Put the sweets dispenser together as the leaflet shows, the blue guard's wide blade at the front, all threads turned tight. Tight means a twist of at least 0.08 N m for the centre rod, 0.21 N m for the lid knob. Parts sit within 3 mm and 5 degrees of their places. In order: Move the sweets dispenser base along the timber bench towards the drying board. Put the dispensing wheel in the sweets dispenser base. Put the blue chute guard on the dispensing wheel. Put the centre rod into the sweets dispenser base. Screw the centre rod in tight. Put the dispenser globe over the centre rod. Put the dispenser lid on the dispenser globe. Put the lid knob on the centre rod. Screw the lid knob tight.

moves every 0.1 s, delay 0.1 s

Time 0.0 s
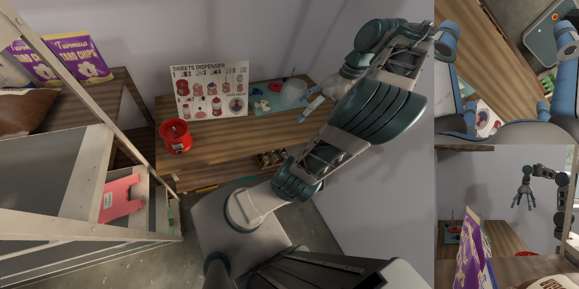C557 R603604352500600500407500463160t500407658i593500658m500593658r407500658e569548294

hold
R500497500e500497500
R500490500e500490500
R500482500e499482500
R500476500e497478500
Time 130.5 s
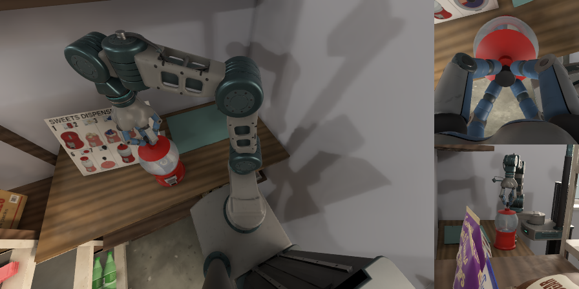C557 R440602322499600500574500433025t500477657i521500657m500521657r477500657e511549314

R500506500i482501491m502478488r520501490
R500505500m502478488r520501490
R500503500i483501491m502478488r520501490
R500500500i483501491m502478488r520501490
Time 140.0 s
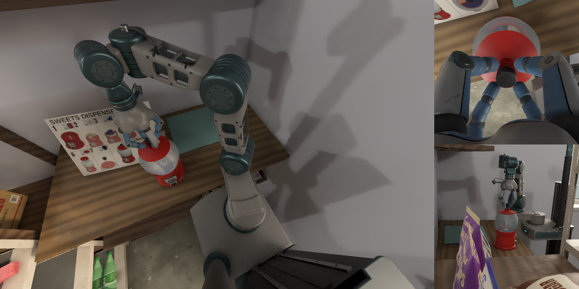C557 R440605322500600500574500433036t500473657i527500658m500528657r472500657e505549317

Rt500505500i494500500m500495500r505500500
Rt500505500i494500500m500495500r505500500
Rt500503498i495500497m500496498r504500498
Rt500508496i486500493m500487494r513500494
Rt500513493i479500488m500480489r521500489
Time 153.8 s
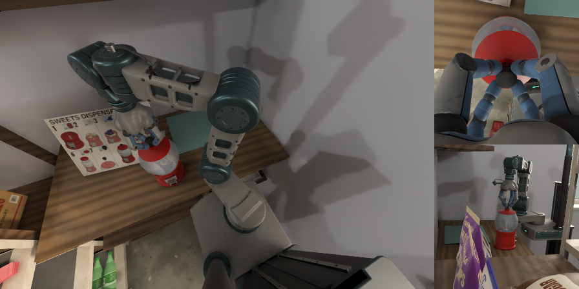C557 R440606322500600500594500466026t500477656i522500657m500523657r477500656e508548302

Rt500496500i504500500m500504500r496500500
Rt500495500i506500500m500506500r495500500
Rt500495500i507500500m500506500
Ri504500500r497500500
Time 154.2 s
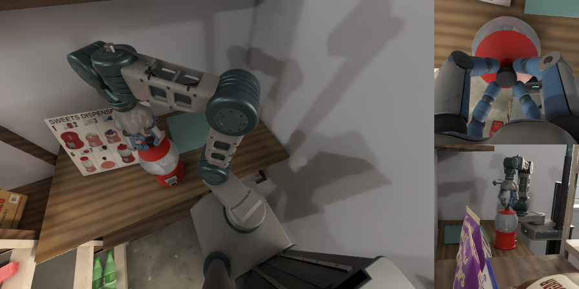C557 R440605322500600500594500466037t500472657i528500657m500528657r472500657e508548301

Rt500498500
R500499500500488500500t500499501r498500501e499500493
R500499500500465500500e496501484
R500500500500449500500
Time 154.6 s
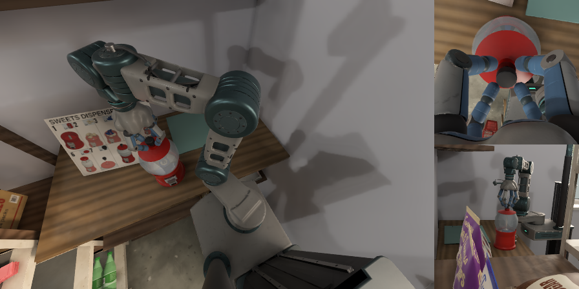C557 R440605322500600500598500479042t500469657i530500657m500531657r470500657e507548300

R500501500500444500500
R501501502500444500500
R500499500500444500500e504499513
R500500499500443500500
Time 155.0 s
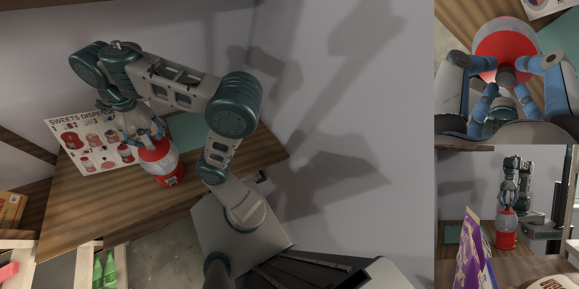C557 R440606322500600500582500558042t500469658i530500657m500531657r469500658e508548299

R501500501500443500500e503499513
R500501501500444500500
R499501500500444500500
R500501500500444500500e503499509
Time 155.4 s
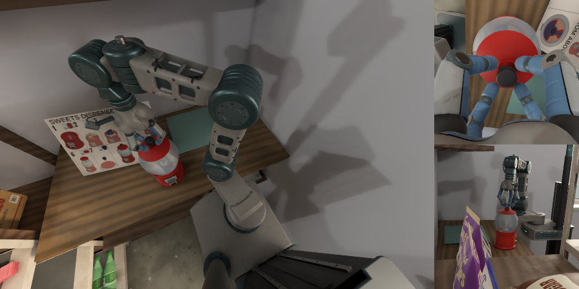C557 R440605322500600500511500599042t500469658i530500657m500531657r469500658e509548304

R501501500500444500500
R501501500500443500500
R499501500500443500500
R499501500501444500500
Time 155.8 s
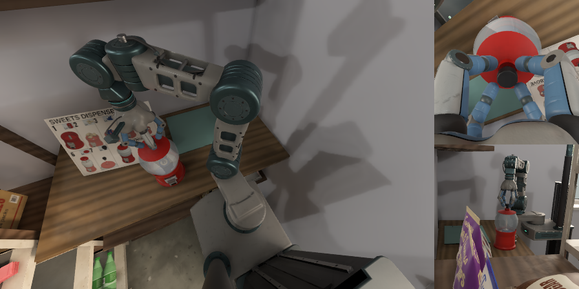C557 R440605322500600500433501574042t500469658i530500657m500531657r469500658e510548308

R500501500501444501500
R501501500501444501500e505500505
R500500500501443500500
R501499500501443500500
